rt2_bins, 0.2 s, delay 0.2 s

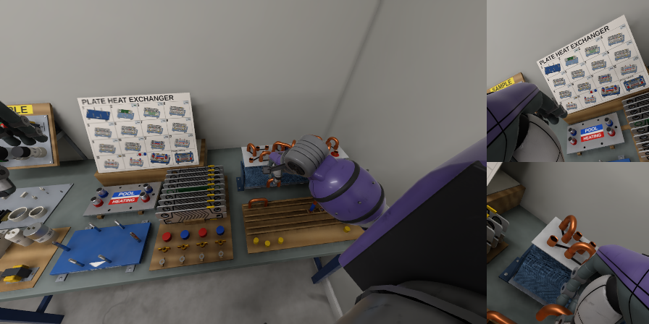R 383 -297 177, 1 0 -100, 94 -34 1, 8, tips 15 35 124, 23 59 125, 6 58 125, -10 40 58. L 408 167 444, 0 0 -100, -100 0 0, 96, tips 15 12 123, 21 -106 124, 4 -106 125, -13 -107 122. Base. Head -27 44. Camera 101 -37 610, 64 -33 -70, -46 -89 0

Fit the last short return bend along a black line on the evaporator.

0 154 120 153 128 126 128 255 128 128 128 128 128 128 128 128 128 128 129 127 128 128 128 128 128 128 0 128 128 128 128 128 128 128 128 128 128 128 128 128 128 128 128 128
